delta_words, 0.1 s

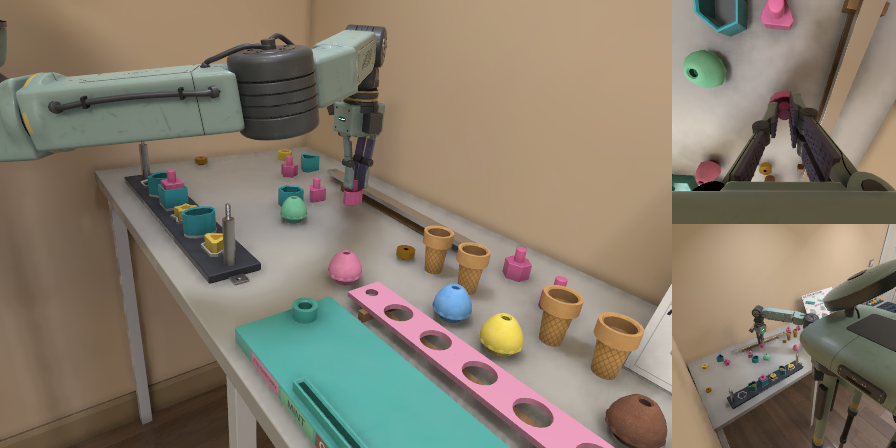R 54 290 880, 0 100 0, 77 0 64, 13. Base. Camera 370, 2 41 91, 100 -6 0

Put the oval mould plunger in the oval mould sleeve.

R left 33 up 33 near 18 cw 2 close 13 B500500500
